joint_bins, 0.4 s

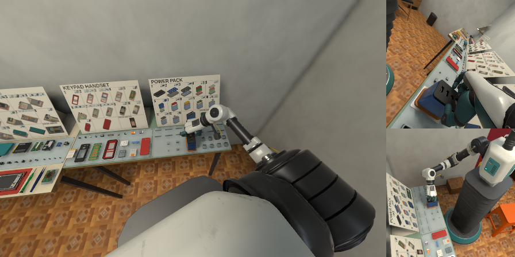R joints 1 35 96 -107 72 108, 397 -210 895, 16 6 -99, 35 93 11, 26, tips 16 19 106, 16 75 107, 6 44 64, -10 43 57, -22 41 52. Torso joints 414. Base. Head -29 54. Camera 58 -40 1507, 50 -28 -82, -48 -88 0

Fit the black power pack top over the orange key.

132 125 129 116 140 137 28 128 128 128 128 128 128 128 128 128 128 128 128 128 128 128 128 128 128 128 128 128
